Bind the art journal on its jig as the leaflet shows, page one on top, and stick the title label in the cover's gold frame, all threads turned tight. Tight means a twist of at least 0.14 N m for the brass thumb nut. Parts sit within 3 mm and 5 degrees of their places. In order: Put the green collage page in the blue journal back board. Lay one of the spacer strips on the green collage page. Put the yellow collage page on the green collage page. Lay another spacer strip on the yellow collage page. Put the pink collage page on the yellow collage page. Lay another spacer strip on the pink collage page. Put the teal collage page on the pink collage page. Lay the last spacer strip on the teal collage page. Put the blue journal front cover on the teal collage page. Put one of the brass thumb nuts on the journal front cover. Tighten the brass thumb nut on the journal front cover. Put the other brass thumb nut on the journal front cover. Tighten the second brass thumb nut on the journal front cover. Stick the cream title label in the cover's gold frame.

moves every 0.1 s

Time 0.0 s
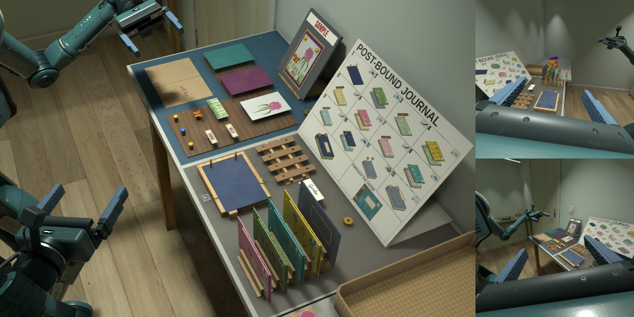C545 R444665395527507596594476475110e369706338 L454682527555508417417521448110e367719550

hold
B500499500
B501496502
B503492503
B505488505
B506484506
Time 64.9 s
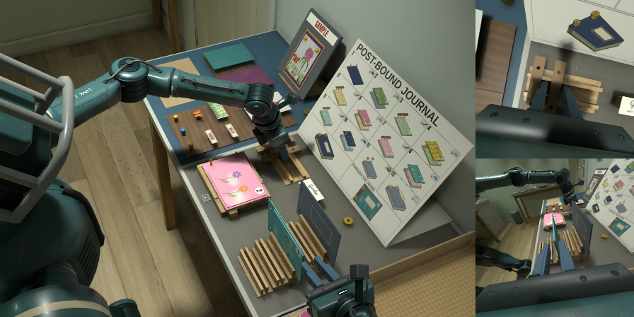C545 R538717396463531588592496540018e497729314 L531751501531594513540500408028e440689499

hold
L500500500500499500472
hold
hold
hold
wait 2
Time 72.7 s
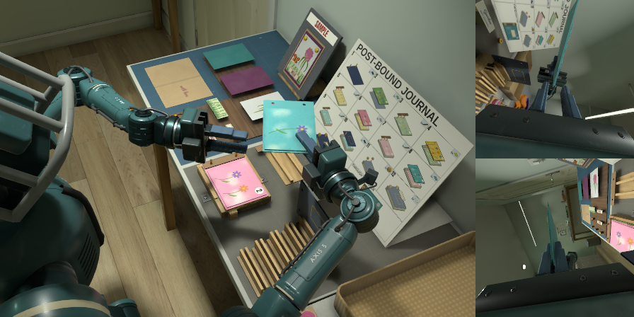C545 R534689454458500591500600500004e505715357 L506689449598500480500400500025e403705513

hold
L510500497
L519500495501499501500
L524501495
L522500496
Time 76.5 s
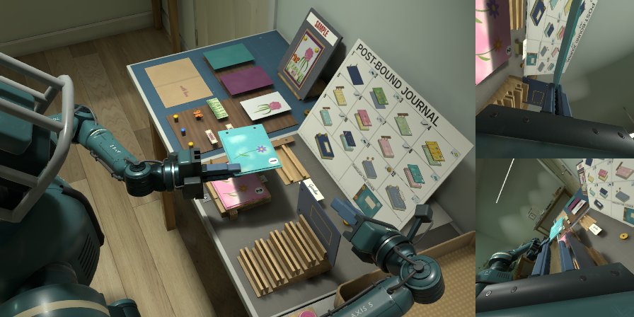C545 R551695415454519587574563526018e510709338 L503715454599498512497400507003e400728503

R511508474509496470500 L488529502498490499500
R511508475508496471500 L491525502498492499500
R510511477508496471500 L494523502499495499500e495510492
R505522487506496476500 L496519501500497500500
R500531498505497482500 L498515500500498500500
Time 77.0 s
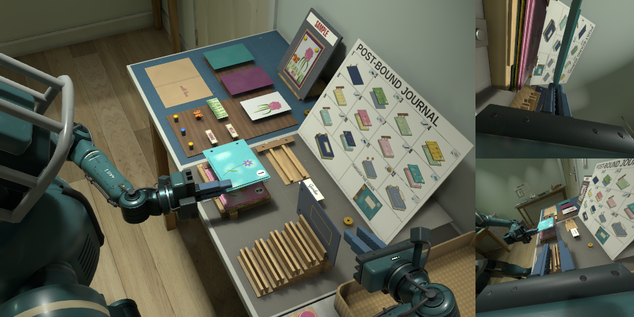C545 R556702401460530587592509539018e510710330 L498730455596497527495401509003e396736497

R498528505503499491500 L499511500
R497519506501500497500 L500507500
R498508505
hold
R500500500
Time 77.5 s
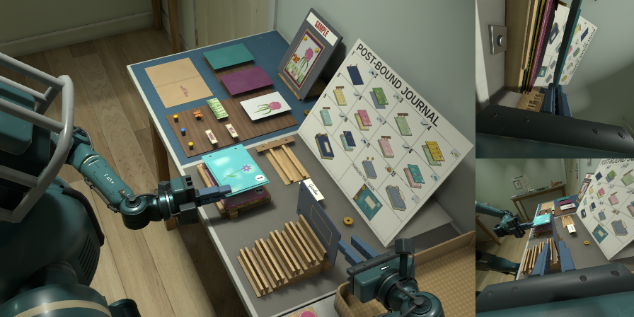C545 R555711403462531587592500540018e508715330 L498733455596497528495401509003e395738496

hold
L500500500
L500503500
L500507500499501501500
L500508500
L500506500500500500500
L500504500
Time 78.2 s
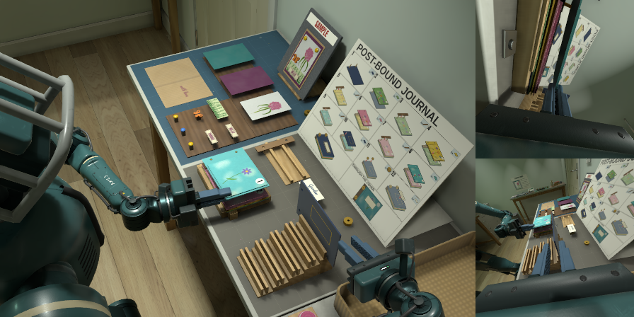C545 R555711403462531587592500540018e508715330 L498736455596498527495401510003e394738496

hold
hold
hold
L500501500
L500502500
L500504500
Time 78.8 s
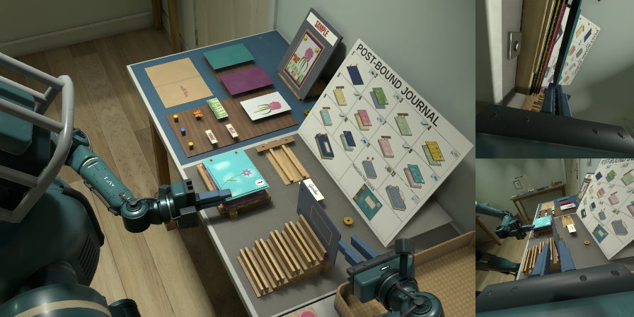C545 R555711403462531587592500540018e508715330 L498737455596498527495401510003e394738495

L500505499
L500504499
hold
hold
hold
L500500500500500500510
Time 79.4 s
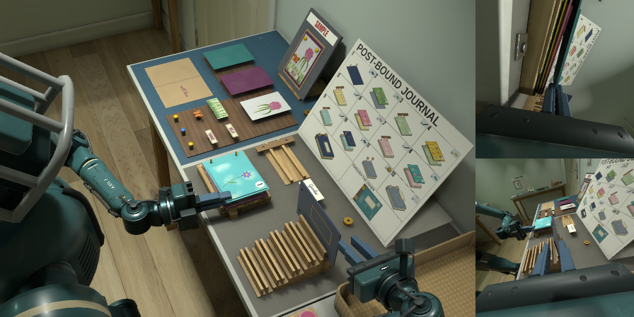C545 R555711403462531587592500540018e508715330 L498738455596498527495401510003e394739495

hold
hold
hold
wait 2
L502500491
L504498482
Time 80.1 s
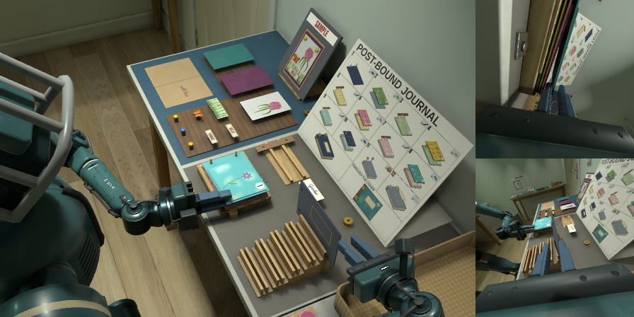C545 R555711403462531587592500540018e508715330 L498738454596498527495401510013e395739494

L504493479
L503486482501500500500
L503476489503503503500e514495503
L504470497506507507500e513481517
L507477505510512512500e508468529
